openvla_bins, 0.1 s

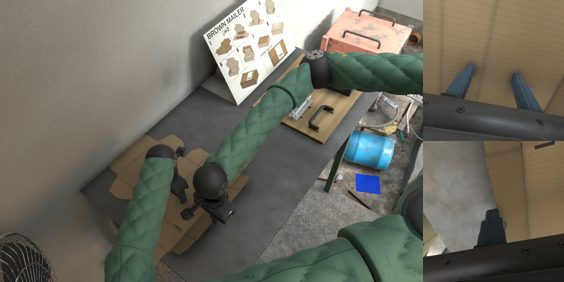R 14 232 1075, 8 63 77, -76 -46 46, 0. L -117 168 1179, 10 56 82, 76 49 -43, 61. Camera 1041, -6 -61 -79

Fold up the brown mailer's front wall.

123 124 130 136 120 135 0 128 128 128 128 128 128 143
